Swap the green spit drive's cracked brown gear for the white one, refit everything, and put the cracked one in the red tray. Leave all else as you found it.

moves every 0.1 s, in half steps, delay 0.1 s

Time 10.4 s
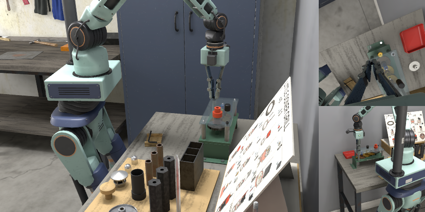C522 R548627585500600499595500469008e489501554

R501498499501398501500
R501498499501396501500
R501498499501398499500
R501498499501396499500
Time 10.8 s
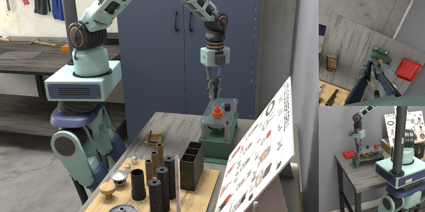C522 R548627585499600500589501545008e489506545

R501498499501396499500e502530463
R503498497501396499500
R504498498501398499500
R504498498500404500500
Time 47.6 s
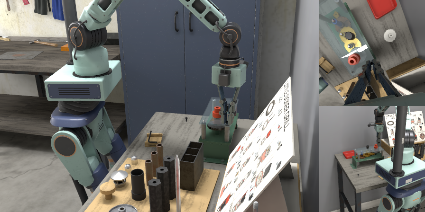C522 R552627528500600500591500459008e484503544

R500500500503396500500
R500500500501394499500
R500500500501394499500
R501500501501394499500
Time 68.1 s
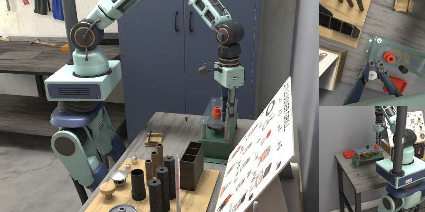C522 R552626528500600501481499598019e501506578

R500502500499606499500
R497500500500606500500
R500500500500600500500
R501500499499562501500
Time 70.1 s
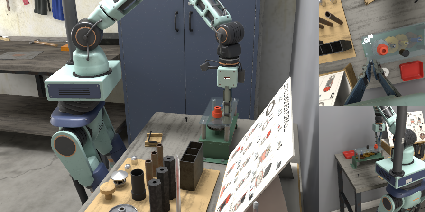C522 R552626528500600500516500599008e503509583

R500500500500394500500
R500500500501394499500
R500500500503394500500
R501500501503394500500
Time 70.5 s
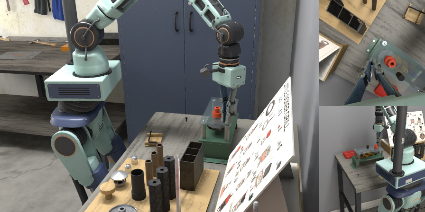C522 R552626528500600500440500580008e500505576

R500500503501394499500
R500500503501394499500
R500500503501394501500
R500500503501394501500
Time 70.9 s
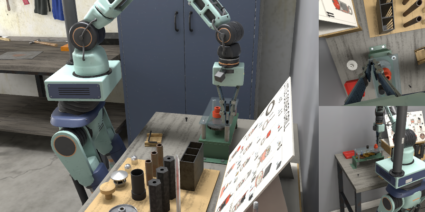C522 R552626528500600499401500513008e496502569

R499500501503394500500
R499500501503394500500
R499500501501394501500
R499500501500394500500
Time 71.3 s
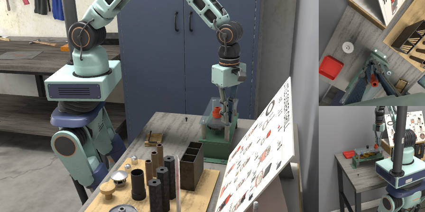C522 R552626528500600500422500437008e493501563

R499500501503394500500
R499500501501394501500
R499500501501394501500
R499500501501396499500
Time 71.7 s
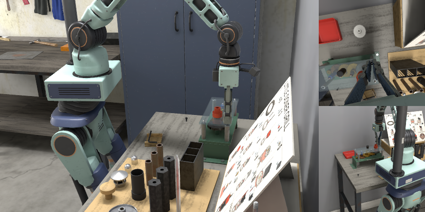C522 R552626528500600499491499400008e490501556

R499498501501394499500
R499498501501392501500
R499498501501392501500
R499496501500396500500
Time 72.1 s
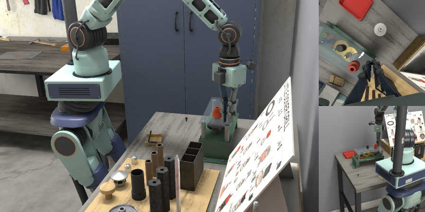C522 R552626528500600500566500424008e487501549

R500496500501394499500
R500496500503394500500
R500494500500394500500
R500494500500396500500e482512464
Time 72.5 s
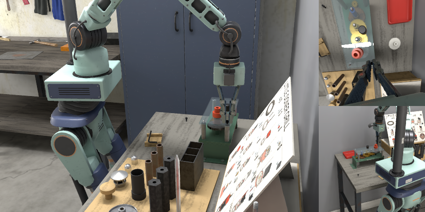C522 R552626528500600500600500495008e483503542

R500494500501394499500
R500494500501394499500
R500500500501394499500
R500502500500394500500
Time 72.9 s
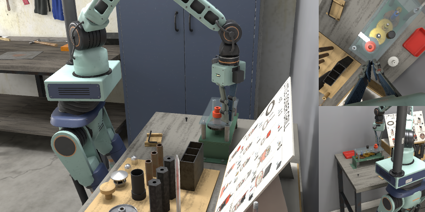C522 R552625528500600500573500568008e479506535

R500500500500400500500
R499498501500440500500
R500498500500478500500
hold
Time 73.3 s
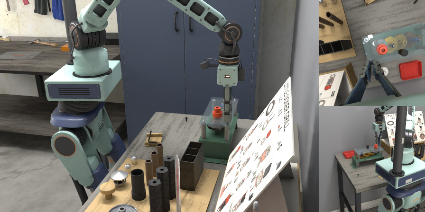C522 R552625528500600500524500597008e477509529

hold
hold
R500488500
R500474500500502500500
R500456500500508500500
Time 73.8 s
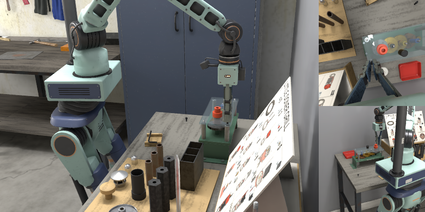C522 R552624528500600500524500597008e477508530

R499446501501514501500
R492446500501522501500
R479454496500532500500
R455472496500556500500
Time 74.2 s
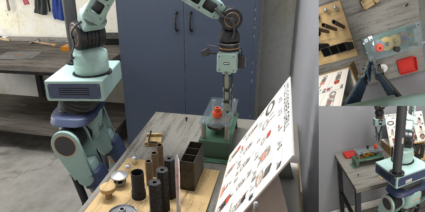C522 R551613528500600500534500594008e473503532

R432490494500578500500
R418500491501592501500
R411502490500602503500
R413506490500604503500
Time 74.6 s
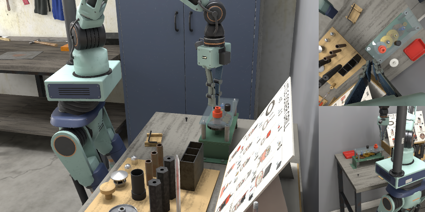C522 R538610526501600500578499563008e464493539

R420512491501602501500
R436526492501602501500
R453544494499602501500
R476564499499602501500
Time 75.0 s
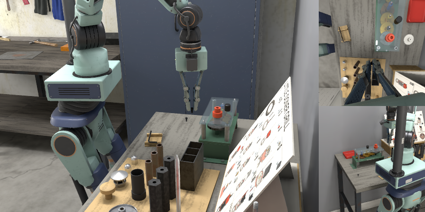C522 R520613524501600500599499489008e458486547

R490576499499602501500
R497586500501602501500
R500590500500602500500
R500588500499602501500
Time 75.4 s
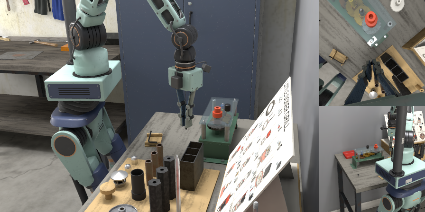C522 R517629524500600501564500423008e468490546

R499586501499602501500
R500580500499594499500
R500572500499580499500
R500552500499550499500
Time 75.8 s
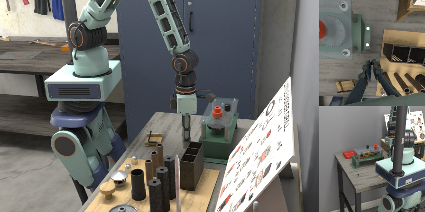C522 R517648524500600501494501400008e483501545

R500534500499522501500
R500522500500506500500
R500518500
R500512500
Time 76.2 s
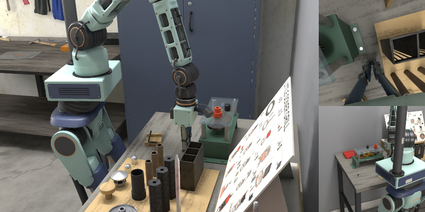C522 R517657524500600500470500405008e489507544

R500504500500500500510
R500504500500500500506
hold
hold
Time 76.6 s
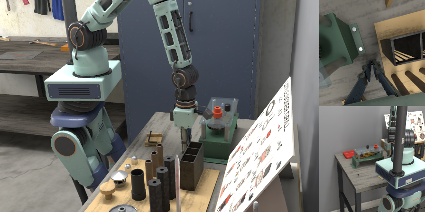C522 R517658524500600500470500405012e489508543

hold
hold
R501492501500502500526
R501476501500504500500
R499450501500508500500
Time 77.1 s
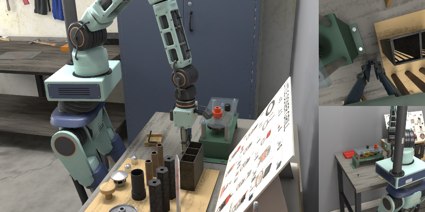C522 R517658524500600500469500405015e489507544

R497428500500512500500
R500414500500516500500
R501410499501518501500
R500410500501518501500
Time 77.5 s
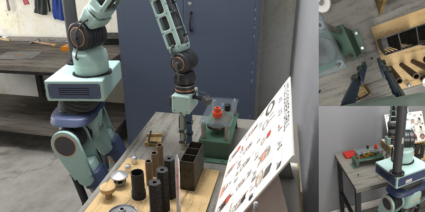C522 R517643524501600500461500408040e482497550

R501408501499518501500
R509412508499518501500
R523422516501518501500
R544444533501520501500
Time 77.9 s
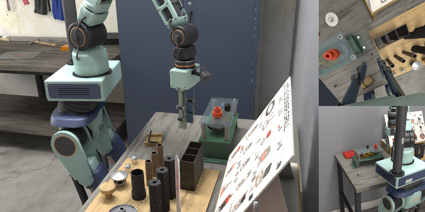C522 R518623525501600499449500414040e472487560

R564468549500522500500
R576488560500520500500
R580498561501518501500
R581502562500518500500
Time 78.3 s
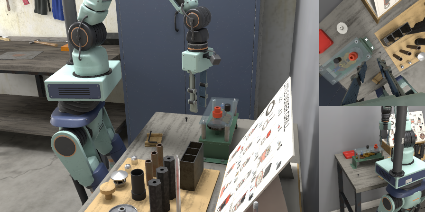C522 R530615534500600500436500423040e474486567

R580502561500518500500
R578500560500518500500
R571504556501518499500
R554514542501514499500
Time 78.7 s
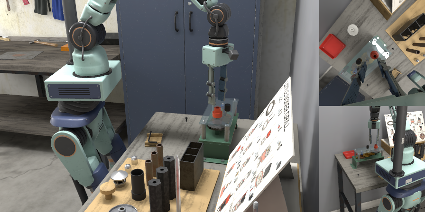C522 R547615548499600500426499433040e484491572

R535524527500508497500
R517534514
R507538504
R500534500500500500500
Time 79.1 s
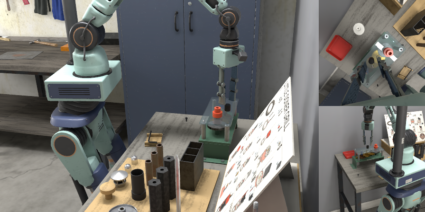C522 R556620555500600500421500438040e490496575

R499524499
R500512500
R500504500501500499460
R500502500
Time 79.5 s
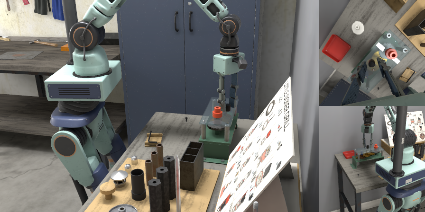C522 R556625555500600500421500438040e493498575

R500502500500500500500
R500502500
hold
hold
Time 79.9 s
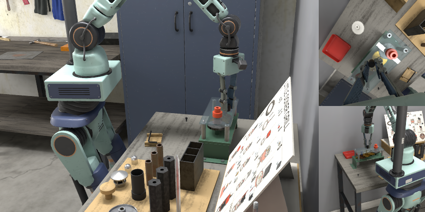C522 R556626555500600500421500438021e493498574

hold
hold
R500494500
R500486500
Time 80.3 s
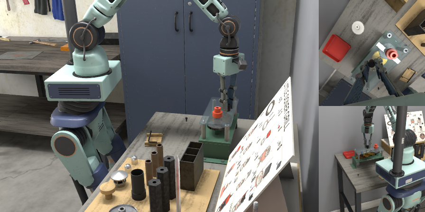C522 R556626555500600500421500438020e493498574

R500482500
R500482500
R501486499
R500492500
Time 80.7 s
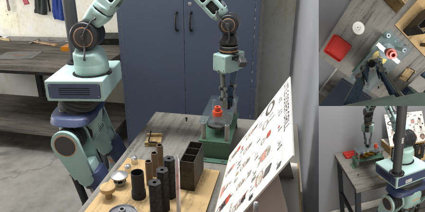C522 R556623555501600501421501438020e491497574

R500492500
hold
hold
hold
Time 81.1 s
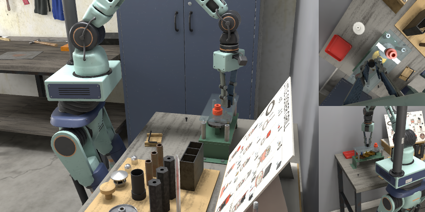C522 R556622555500600501421501438020e491497575

R500488500
R500476500
R500460500
R497450500
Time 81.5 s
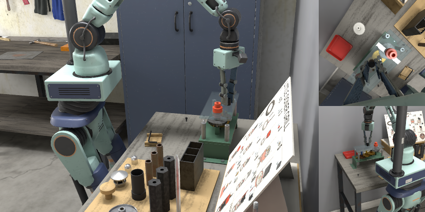C522 R556619555500600501421501438020e490496575

R486452503
R469462510
R445478517497500503500
R429492524
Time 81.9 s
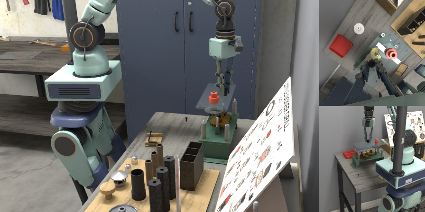C522 R552610556501600500421501438020e484491576

R416498528
R415498527
R423504524
R437518520
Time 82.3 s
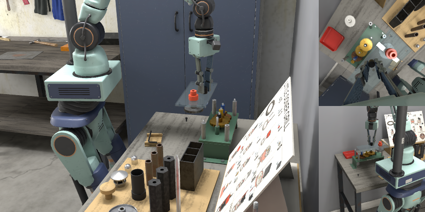C522 R534611562501600500421501438020e472483579

R458542513
R479564508
R493580502
R499584499
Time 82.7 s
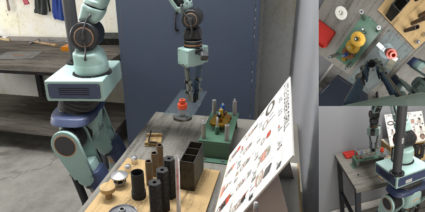C522 R526622564500600500421500438020e472483580

R499584499
R499582501
R499572501
R500558500
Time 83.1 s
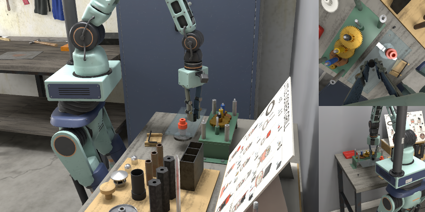C522 R526641564500600500421500438020e486492577

R500540500
R500530500
R500528500496500502500
R499530501493500502500
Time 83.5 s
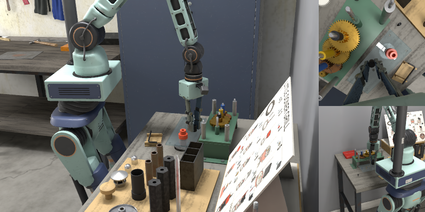C522 R526651564500600500421499438020e494499575

R500526503493500502500
R499522501494500503500
R500512500
R500504500501500499519
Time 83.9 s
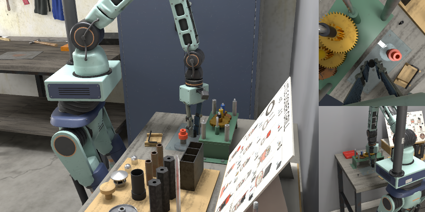C522 R526657565498600495421495438020e499504579

hold
R497500500500500500500
hold
hold
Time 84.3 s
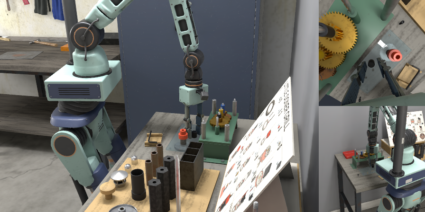C522 R526657565499600496421496438040e499504578

R500500500
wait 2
R500488500500504500497
R500472500500508500500
R500448500501516499500
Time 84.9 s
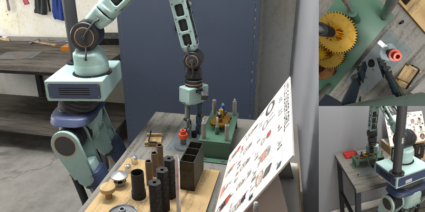C522 R526656565499600496421496439038e499504579

R500428500501522499500
R501414499501528499500
R501410499501530499500
R511414494501532499500
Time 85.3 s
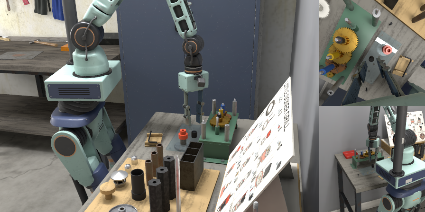C522 R526641565500600497412498452037e489494582

R524426486503532500500
R547448473503534500500
R567470458503534500500
R578488452501532501500
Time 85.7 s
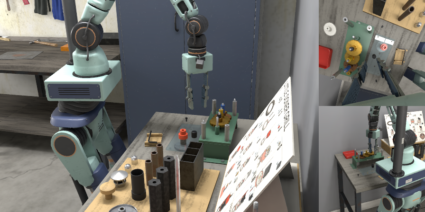C522 R532625562500600499403500475037e480488584

R572502455500528500500
R554520468501520499500
R533534479501510499500
R515536490500504497500
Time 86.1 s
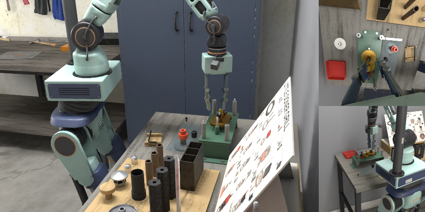C522 R546625553499600500400499495037e490495581

R506526497
R500514500
R499506501500500500463
R499504501
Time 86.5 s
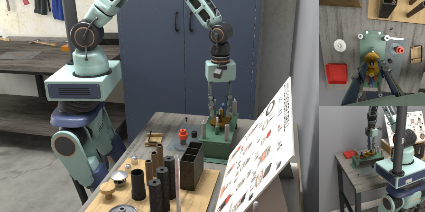C522 R549631551500600500400500497037e494499580

hold
hold
hold
hold
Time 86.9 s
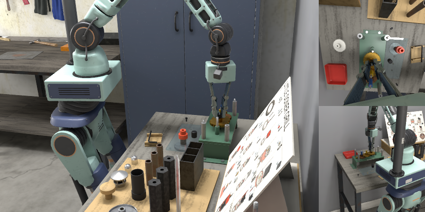C522 R548631551500600500400500497014e494499580

hold
hold
R500486500
R499470499
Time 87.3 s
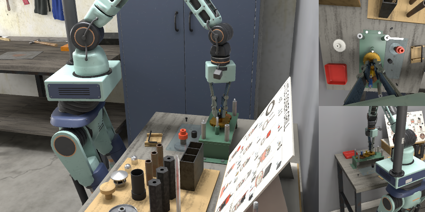C522 R548631551500600500400500497013e494499580

R494456495
R488450486
R468466461
R450486442
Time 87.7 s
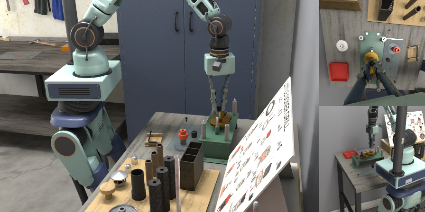C522 R547623550500600500400500497013e489494580

R440498433
R443502435
R462508456
R479514478
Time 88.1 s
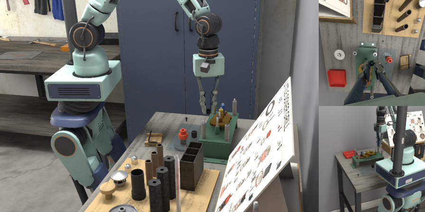C522 R535621537501600500400501497013e484491574

R491512492
R497506497
hold
hold
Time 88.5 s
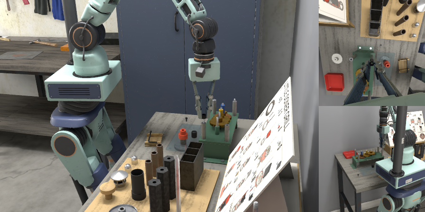C522 R533623534500600500400500497013e484491572

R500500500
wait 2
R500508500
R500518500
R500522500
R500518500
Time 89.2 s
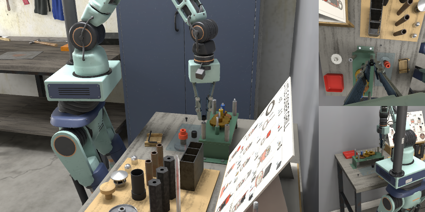C522 R533625534500600500400500497013e485492571

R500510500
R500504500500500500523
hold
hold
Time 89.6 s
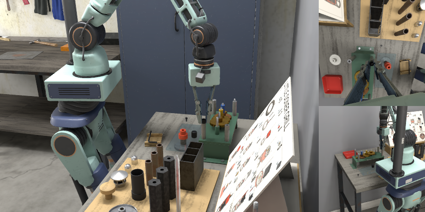C522 R533628533500600500400500497015e486493571

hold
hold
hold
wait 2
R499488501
